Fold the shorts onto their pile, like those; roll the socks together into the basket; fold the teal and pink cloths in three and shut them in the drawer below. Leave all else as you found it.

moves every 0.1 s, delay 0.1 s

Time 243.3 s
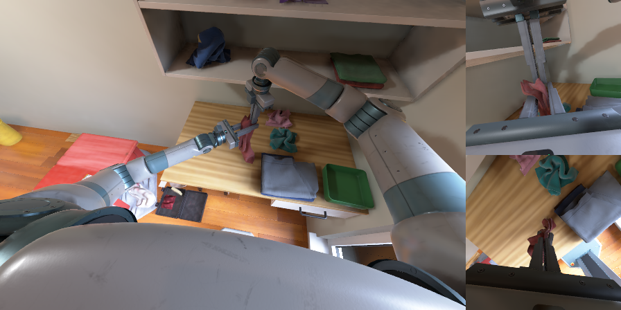C558 R523633378497600506547507412004e594578325 L528638381588503548547509412020e397629303 E510558

L500499499500501500500
L499499498
L497498497
L494499495
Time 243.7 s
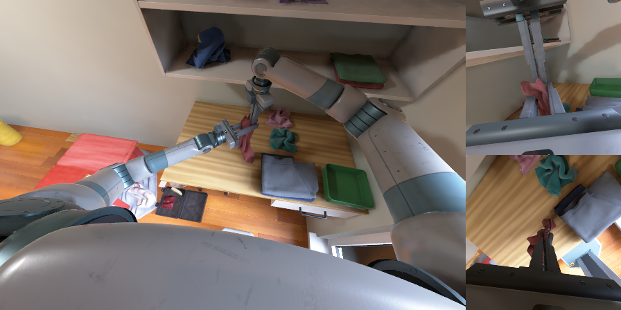C558 R523633378497600506547507412004e594578325 L528638381588503547547509412020e397629304 E510558

L491498493
L488499492
L487498491
L487498491
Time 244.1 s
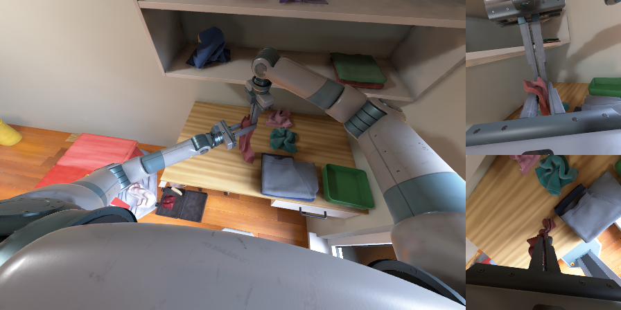C558 R523633378497600506547507412004e594578325 L525638379588503547547509412020e394628302 E510558

L487498491
L489499492
L491498493
hold
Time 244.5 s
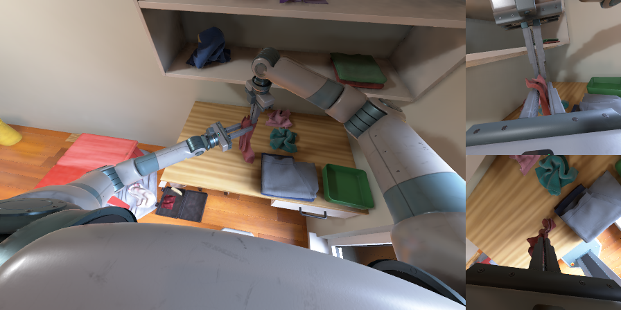C558 R524633378497600506547507412004e594578325 L520638376588503547547509412020e389627299 E510558

hold
hold
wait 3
L502499498
hold
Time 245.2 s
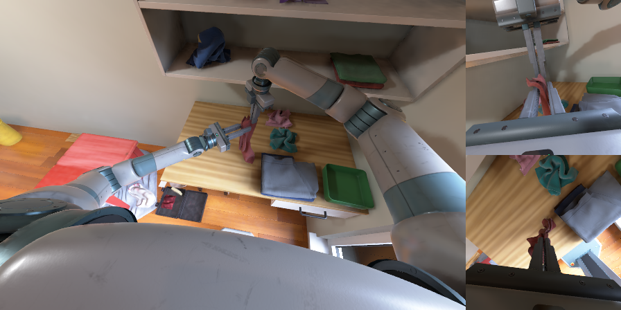C558 R523633378497600506547507412004e594578325 L519638376588503547546509412020e388626299 E510558

hold
hold
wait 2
L499499498500500501492
L497499497
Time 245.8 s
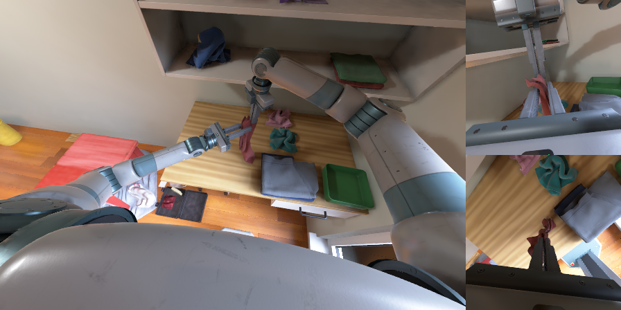C558 R523633378497600506547507412004e594578325 L519638376588503547546509412018e388627299 E510558

L496499496
L497499496
hold
hold
